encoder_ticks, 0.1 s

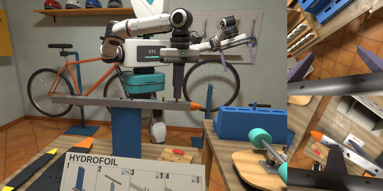R joints 110 13 -107 46 -68 95 44, 607 -154 416, 1 0 -100, -22 -98 0, 0. L joints 124 72 -95 108 -87 99 -25, 457 393 481, 34 8 -94, -80 -50 -33, 128. Torso joints 376. Base. Camera 1102 -547 588, -86 44 -27, 46 89 1
3298,2195,836,2569,1271,3125,2543,0,3455,2872,970,3277,1057,3177,1768,128,376,0,0,2048

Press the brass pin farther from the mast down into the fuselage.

3289,2197,833,2573,1269,3119,2543,0,3455,2870,970,3274,1058,3177,1768,128,376,0,0,2048
